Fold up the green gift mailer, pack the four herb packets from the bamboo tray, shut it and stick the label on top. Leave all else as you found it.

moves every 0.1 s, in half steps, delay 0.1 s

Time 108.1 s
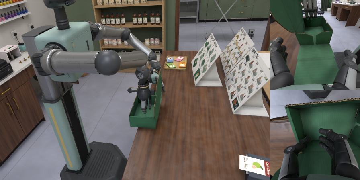C532 R502689488499600500523501597022t500480645i523519646m500519647r477518647e468585431 L513689548475529408407520532126t500589637i523414640m500416641r477416640e472618645

R504578500e512546519 L501488503501512465500t500488507i500511506m500511506r500511506e512474500
R498554496e506534509 L500488504501514465500t500487506i500512505m500512504r500512505
R497530498 L499490506502514463500t500488503i500512503m500512502r500512502
L497492508501514465500t500491502i500510502m500510501r500510501
L497492508501514465500t500495501i500509501m500510500r500509500
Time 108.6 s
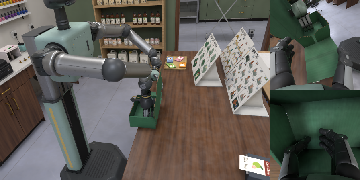C532 R502702488500600500523500597022t500480645i523519646m500519647r477518647e470592434 L514687550474537411424549543120t500572645i523431647m500434647r477433647e473612646

R497498498 L499494506501514465500t500499500i500509500m500510500r500509500
R497500498 L497492505501514465500t500498500i500511500m500510500r500510500
L495492504501514465500t500494500i500511500m500511500r500511500
L497492505501514465500t500491500i500511500m500511500r500511500
L496492507501514465500t500489500i500511500m500511500r500512500
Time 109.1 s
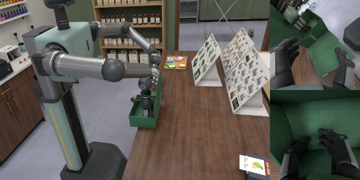C532 R502702488500600500523500597022t500480645i523519646m500519647r477518647e470592433 L513686552477546414450570551099t500566645i523446647m500449647r477448647e472607648

L496496507501512465500t500489500i500511500m500511500r500512500
L496496507501512465500t500489500i500512500m500511500r500512500
L493494507501514465500t500489500i500512500m500512500r500512500
L494496506501514465500t500489500i500512500m500512500r500512500
L496496507501514465500t500489500i500512500m500512500r500512500
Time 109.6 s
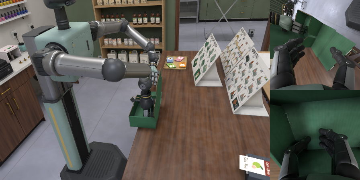C532 R502702488500600500523500597022t500480645i523519646m500519647r477518647e470592433 L513686554483553417483582555068t500551646i523463647m500466647r477465647e468604652

L495498508500514467500t500489500i500512500m500511500r500512500
L493500512500514467500t500489500i500507500m500506500r500505500e490486508
L489510526497512475500t500490500i500505500m500505500r500505500
L482520543495512485500t500489500i500504500m500502500
L474536564491512499500t500489500
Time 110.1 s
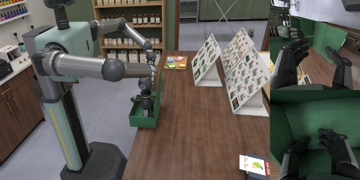C532 R502702488500600500523500597022t500480645i523519646m500519647r477518647e470592434 L511688561486555418511584554043t500537646i523475647m500476647r477476647e464602655

L471548574489512507500t500488500
L479566546t500493498i500505499m500504499r500504499
L488572504t500498499i500501500m500501500r500500499
L487548461t500497500r500499500
L484514436500500500500
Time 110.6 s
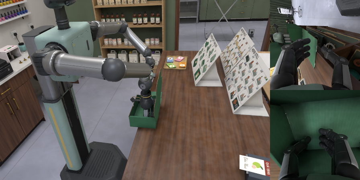C532 R502702488500600500523500597022t500480645i523519646m500519647r477518647e470592433 L506704567480550416511587548032t500527645i523478647m500478647r477478646e467609651

L486498454i500499500m500499500r500499501
Li500499500
L498498499t500499500
hold
hold
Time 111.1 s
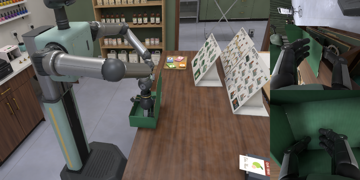C532 R502702488500600500523500597022t500480645i523519646m500519647r477518647e470592434 L504704561480550416511587548030t500525645i523477647m500477647r477477647e468610651

hold
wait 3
R499502497
R499506497
R497512498
R497516498
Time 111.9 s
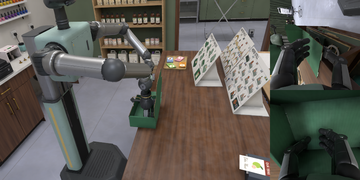C532 R502702488500600500523500597021t500480645i523519646m500519646r477518647e470592434 L504704561480550416511587548030t500525645i523477647m500477647r477477647e468610650

R497518498i500500501r500501500
hold
R498518496
Rt500500501i500501501m500501501
hold
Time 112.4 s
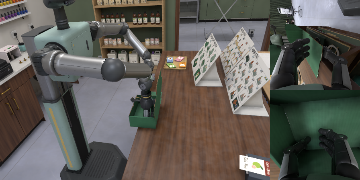C532 R503702488500600500523500597021t500479644i523519646m500518646r477518646e470593434 L504704561480550416511587548030t500525645i523477647m500477647r477477647e468610650

Rr500502500
hold
Rr500502501 L499480497497500501500
Rt500499501m500502501r500500501 L499446497491502504500
Ri500501501 L504432493486502503500
Ri500502501 L514440485486500503500
Ri500502502 L521452478486500503500
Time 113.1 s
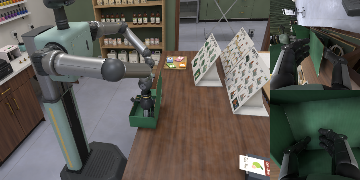C532 R503702488500600500523500597021t500479645i523518646m500518646r477519646e470593434 L504695561479544413510590543030t500525645i523477647m500477647r477477647e466608652

L524458477486500503500t500499499
L522460476483500504500
Rt500500502 L520462472483500504500
L519464469483500504500e515508488
Ri500503502 L520464468481500504500e516510486
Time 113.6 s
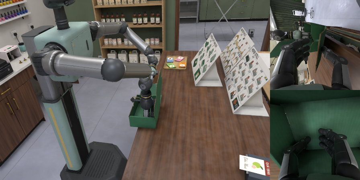C532 R503702488500600500523500597022t500479645i523518647m500519647r477519647e470593434 L511682554477530407507596529030t500525645i523477647m500477647r477477647e469609650

Rt500499501m500502501 L514464462478500505500t500498500
Rm500502501 L499462452470500507500
L489464446464500508500
L485472444464498508500
L487482445467498508500
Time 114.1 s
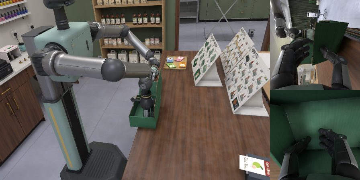C532 R503702488500600500523500597022t500480645i523519647m500519647r477519647e470593434 L512672542476503403501600503030t500525645i523477647m500477647r477477647e470619646

Ri500503501 L486490447470500507500
Rr500500499 L489512458481500504500
Rt500498500 L495542478500498500500
L498564492514498497500
Ri500503501 L498568496518500494500t500501500
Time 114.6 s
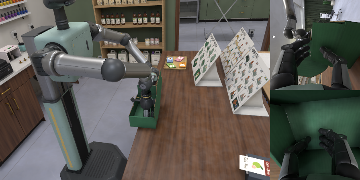C532 R503702488500600500523500597022t500480645i523519647m500519647r477519646e470593434 L509674532476487404497599487028t500523645i523477647m500477647r477477647e471629640

L498552496514500497500t500502500
Rr500500501 L499524497508500498500
Ri500504502 Lt500503501
Rt500499501 Lt500503501
Ri500505502m500503501 Lt500503501
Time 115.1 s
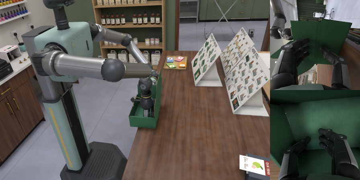C532 R503702488500600500523500597022t500479645i523518646m500519646r477519647e470593434 L509685532476497403500600497028t500523644i523477647m500477647r477477647e473629638

L499498494508500498500t500503501
L499496490522500495500t500503501
L500494488532500494500
L498494487536500492500
Ri500506502 L496496488538500493500e515444510
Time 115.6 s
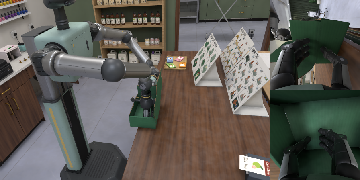C532 R503702488500600500523500597022t500479645i523518646m500519646r477519647e470593434 L509684531477515404503599514031t500525645i523477647m500477647r477477647e476619641

Rt500499502 L496496488538500493500t500499500e517448503
Rm500504501 L497496486538500493500
L495498485538500493500
Ri500506502m500503501r500499500 L497498486538500493500
L497500486538502493500
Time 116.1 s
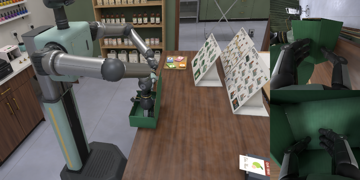C532 R503702488500600500523500597022t500480645i523519647m500520647r477520647e470592434 L508684529480547414510588546030t500525645i523477647m500477647r477477647e479608642

Rt500498501 L497502486538502493500m500499500
L495502485538502493500
Rm500502501 L497502486539500491500
L495502485539500491500e539470456
Rr500498499 L496506488536500492500r500499500e544470448
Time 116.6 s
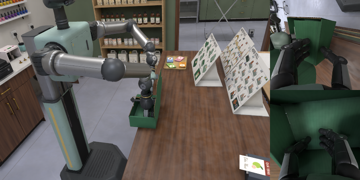C532 R503702488500600500523501597022t500480645i523519647m500520647r477520647e470592434 L508685527485575435517566573031t500525645i523477647m500477647r477478646e487600634

Rt500497501m500501501 L497512489535502493500
L497518489535500493500
Rr500500501 L497518489535500493500
Rr500501501 L496520491535500493500
L496520491536500492500
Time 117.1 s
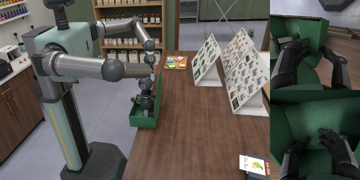C532 R503702488500600500523500597022t500480645i523519647m500520647r477518647e470593434 L508688525491592462521539589031t500525645i523477647m500477646r477477646e497595618

Ri500506502 L496524491536500492500m500501500
L498530492533500492500t500499499
Rm500500501r500501500 L497536493533500492500i500501500r500501501
L497538493533500492500
L499530494525500494500
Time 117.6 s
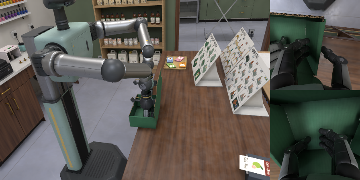C532 R503702488500600500523500597022t500480645i523519647m500520647r477519647e470593434 L507696524498600492523508597031t500525645i523476647m500476646r477476647e504594594

Rt500497501 L499514497511500497500
hold
Rt500496501 Li500501500
Lt500498500m500501500r500501499
Ri500507502 Lt500492498i500505499m500504499r500506498
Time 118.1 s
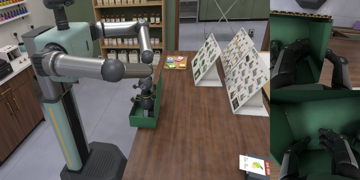C532 R503702488500600500523500597022t500479645i523519647m500519647r477519647e470593434 L507698524500600500523500597031t500525645i523477647m500477646r477476647e505594590

L501500503t500481493i500510497m500510497r500512496
L500500507t500471487i500516495m500515495r500517495
L500500507m500514495
L501498506t500474488i500514496m500514496r500515496
L501498506i500514495r500515495
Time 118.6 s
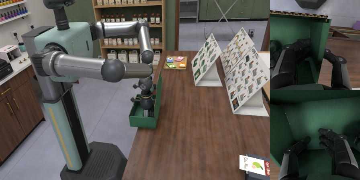C532 R503702488500600500523500597022t500479645i523518646m500519647r477519647e470593434 L508699525500600499523501597017t500517643i523483645m500483645r477483645e504594591

Ri500508502 L500496504t500477489i500513496m500512497r500514496
Lt500478489i500511496m500511497r500512496e503490495
Li500509497r500510497
Lt500480490i500510497m500509497
Rt500498502 Lm500510497r500511497
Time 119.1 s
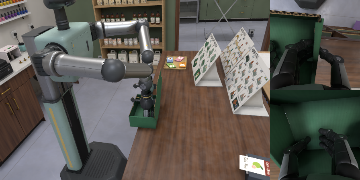C532 R503702488500600500523500597022t500479645i523519646m500519647r477519647e470593434 L508699527500600500523500597004t500511642i523490644m500490644r477490644e504593592

Lt500479489r500511496
Lt500478488i500511496m500510496
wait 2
L499498497t500481491i500509497m500509497r500509497
Ri500506502 L499502497t500486494i500505498m500505498r500506498
L499504497t500490496i500503499m500503499r500504499
Rm500499500 L499508497t500493497i500502499m500502499r500503499
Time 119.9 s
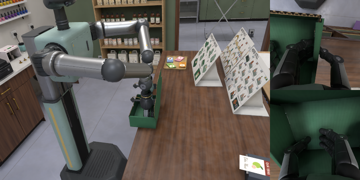C532 R503702488500600500523500597022t500480645i523520647m500519647r477519647e470593434 L508699527500600499523501597004t500512643i523490645m500490645r477490645e504593592

Rt500497501i500505502m500499500 L499510497t500494498i500501500m500501500r500502500
Lt500495499r500501500
L499508497502500501500t500496499i500501500
Rt500497501i500505502 Lt500497499i500501500m500501500
Lt500497499r500501500
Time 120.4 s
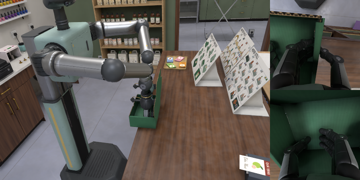C532 R503702488500600500523500597022t500479645i523520647m500519647r477519647e470593434 L508700527500600500523500597006t500513643i523489645m500489645r477489646e504594591

Ri500504502 Lm500501500
Li500501500m500501500
Lt500497499i500501500m500500499
Li500501500m500500499
Lt500492497i500503499m500503499r500503498
R498514496 L499498497t500483492i500508496m500508497r500508496
R503512495i500504502 L505496496t500476487i500512495m500512496r500513495
R520510491 L521496492i500512495m500512495
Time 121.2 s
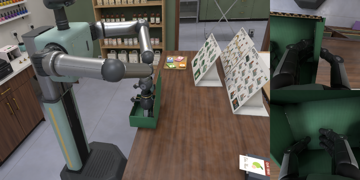C532 R503702488499600500523500597022t500479645i523520647m500519647r477519647e470593434 L508700527500600500523500597004t500512643i523490645m500490645r477490646e505594591

R533510488499502497500m500501500 L536496487t500477487i500513495m500512495r500514495
R541508488m500501500 L542498489t500476487m500513495r500514494
R541506488 L542498489r500515494
R541504488t500499501i500503502 L540498489
R541504488501502498500 L540498489
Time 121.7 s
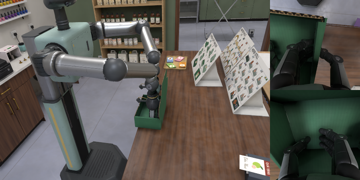C532 R513702485500600500523500597023t500478645i523520647m500519647r477519647e471593437 L520700523499600500523500597004t500511643i523490645m500490645r477489646e505594587

R540502489i500503501 L539498491501502498500
R533502492e510498525 L533498492e500494477
R517506496498500499500t500500499e508500521 L518498497
R504508498
Rt500501499i500501500 L497498501500498500500
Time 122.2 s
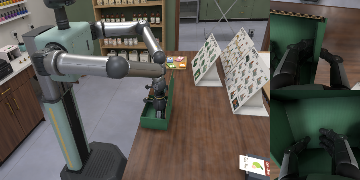C532 R520702483500600500524500597024t500478645i523521647m500519647r477519647e473593441 L527700522500600500525500597004t500511643i523491645m500490645r477489646e505593583

hold
R498506499
Rt500501500i500500501
R498508499t500502500
R498512499
R498516499i500499501
R498518499
R498520499
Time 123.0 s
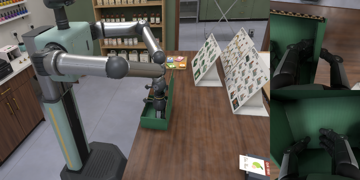C532 R520702483500600500524500597023t500478645i523520647m500519647r477519647e473593441 L526700522500600500524500597004t500511643i523491645m500490645r477489647e505593583

Rt500503500i500499500
Ri500498500 Lt500477487m500513494r500516493
hold
Rt500504500
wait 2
Ri500497501 Lt500486493i500507497m500508497r500510496
L500496500t500497499i500501499m500501499r500502499
Lt500501500i500499500m500499500r500499500
Rt500505499i500497500 L497492501
